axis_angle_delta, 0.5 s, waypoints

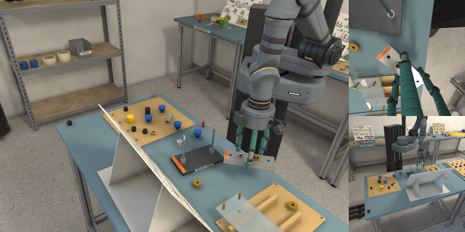R 338 7 72, 3 3 -100, -99 -13 -3, 71. Base. Camera 1089 20 678, -79 -30 -54, -37 93 2

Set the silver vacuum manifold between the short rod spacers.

position: -0.4 -14.2 10.4; rotation: -0.05 0.02 1.00 32.2; gripper: 6.0
base: 0.0 0.0 0.0
